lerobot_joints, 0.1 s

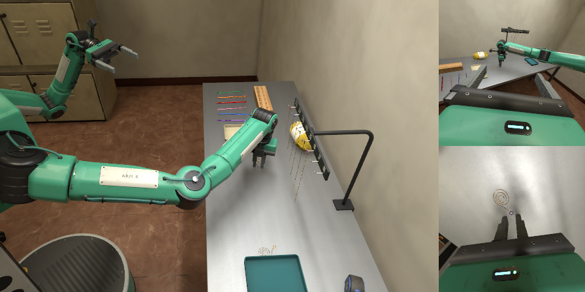R joints 67 40 -57 53 -115 93 -21, 739 -473 27, -1 0 -100, 46 -89 0, 18. L joints 47 20 -22 119 -98 68 -13, 542 8 355, 22 -96 -17, -97 -22 -1, 110. Torso joints 578. Camera 12 -923 865, 56 50 -66, 67 -74 0
{"right_j1.pos": 67.2, "right_j2.pos": 40.2, "right_j3.pos": -56.6, "right_j4.pos": 52.5, "right_j5.pos": -114.9, "right_j6.pos": 93.4, "right_j7.pos": -21.0, "right_grip.pos": 16, "left_j1.pos": 46.9, "left_j2.pos": 20.0, "left_j3.pos": -21.7, "left_j4.pos": 118.9, "left_j5.pos": -98.3, "left_j6.pos": 67.9, "left_j7.pos": -12.8, "left_grip.pos": 100, "t1.pos": 577.7}

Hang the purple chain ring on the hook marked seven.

{"right_j1.pos": 66.7, "right_j2.pos": 39.8, "right_j3.pos": -56.8, "right_j4.pos": 51.7, "right_j5.pos": -115.0, "right_j6.pos": 92.4, "right_j7.pos": -21.4, "right_grip.pos": 16, "left_j1.pos": 46.9, "left_j2.pos": 20.0, "left_j3.pos": -21.7, "left_j4.pos": 118.9, "left_j5.pos": -98.3, "left_j6.pos": 67.9, "left_j7.pos": -12.8, "left_grip.pos": 100, "t1.pos": 577.7}
